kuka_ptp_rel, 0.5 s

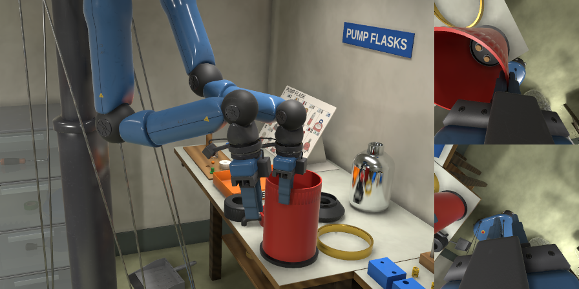R joints 16 -7 117 1 -100 -7, 410 -304 264, 17 -3 -98, -15 -99 0, 24. L joints -37 22 69 0 -91 23, 468 -80 194, 0 0 -100, -24 -97 0, 7. Torso joints 837. Base. Camera 499 -1236 735, -17 93 -33, 98 19 2

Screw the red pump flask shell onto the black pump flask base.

L: PTP_REL {A1 -0.51, A2 -4.74, A3 6.99, A4 0.04, A5 -2.22, A6 -20.22}
L: GRIP(0.0)
